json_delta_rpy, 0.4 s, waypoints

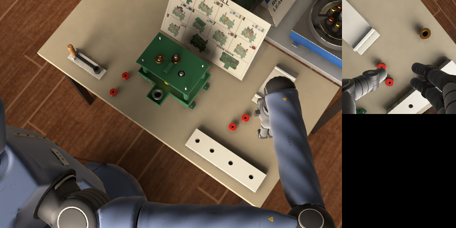R 691 -468 913, -1 1 -100, -74 -67 0, 44, tips 0 -34 177, 15 32 178, -15 33 178. Base. Camera 196 -504 2509, 19 20 -96, 59 -81 -5

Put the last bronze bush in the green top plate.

{"arm": {"position": {"x": 2.3, "y": -116.5, "z": -91.1}, "rotation": {"roll": -0.3, "pitch": -0.1, "yaw": -0.3}, "thumb": {"thumb_x": 0.0, "thumb_y": 0.4, "thumb_z": -0.1}, "index": {"index_x": 0.0, "index_y": 0.6, "index_z": -0.1}, "middle": {"middle_x": 0.0, "middle_y": 0.6, "middle_z": -0.7}}}
